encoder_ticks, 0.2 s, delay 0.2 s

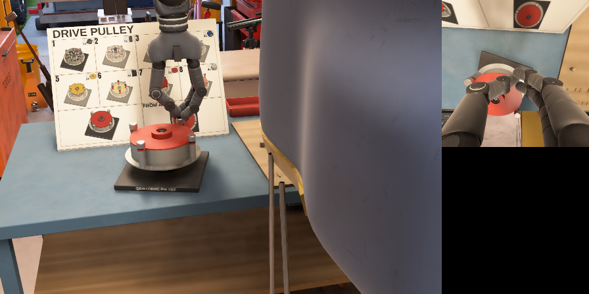R joints 113 -6 -130 101 -45 15 -68, 655 175 121, 0 -1 -100, -12 -99 1, 0, tips 0 -7 175, 15 5 176, -15 11 178. Torso joints 843. Camera -428 410 534, 87 -26 -42, -30 -95 -2
3334,1976,564,3198,1538,2218,1276,0,0,-7,175,15,5,176,-15,11,178,843

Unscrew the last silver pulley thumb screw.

3390,1922,490,3206,1650,2247,772,0,0,3,170,15,1,174,-15,1,174,842
